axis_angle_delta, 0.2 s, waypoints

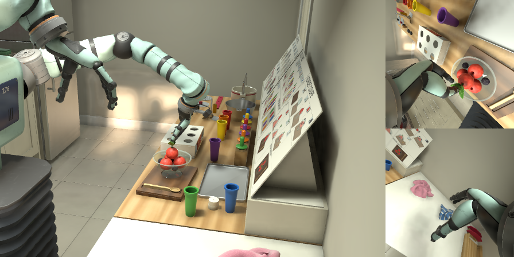R 480 -290 463, 0 0 -100, 100 0 0, 81, tips 13 -10 103, 18 89 104, 3 90 105. L 507 320 143, -42 -42 -80, 6 -90 44, 6, tips 13 -27 104, 13 -53 106, 5 -37 62. Base. Camera 795 -970 697, -16 92 -36, 98 18 3

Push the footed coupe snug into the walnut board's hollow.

right position: 0.0 0.0 0.0
left position: 0.0 0.1 0.1; gripper: 0.5; thumb: 0.1 0.0 0.0; index: 0.0 0.1 -0.1; middle: 0.0 0.0 0.0
base: 0.0 0.0 0.0
